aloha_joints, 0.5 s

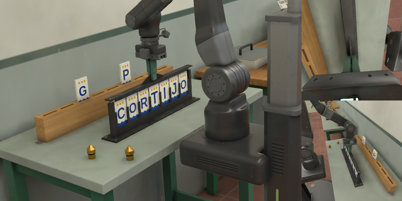R joints 0 19 107 0 55 -90, 415 -67 163, 0 0 -100, -100 0 0, 3. Torso joints 452. Base. Camera -732 1320 671, 61 -73 -32, -78 -62 -7
[0.005, 0.325, 1.862, -0.001, 0.954, -1.576, 0.03, 0.452, 0.000, 0.000, 0.000]

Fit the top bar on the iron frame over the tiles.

[0.003, 0.344, 1.875, -0.001, 0.921, -1.574, 0.00, 0.452, 0.000, 0.000, 0.000]
